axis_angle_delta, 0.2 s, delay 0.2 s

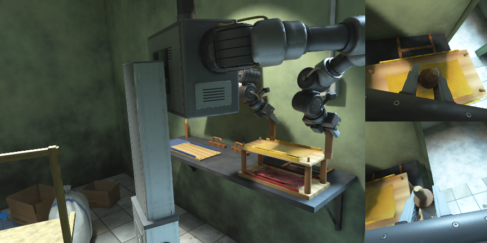R 558 -146 1100, 75 13 -64, 18 -98 0, 25. L 555 159 1099, 70 -10 -71, -13 -99 0, 25. Base. Camera -310 -839 1368, 35 92 -19, 93 -37 -6

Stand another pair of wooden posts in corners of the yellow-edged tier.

right position: 0.0 -0.1 0.0; rotation: 0.72 -0.66 0.22 0.1; gripper: 0.1
left position: 0.0 -0.1 0.0; rotation: 0.82 -0.46 0.33 0.1; gripper: 0.0
base: 0.0 0.0 9.2
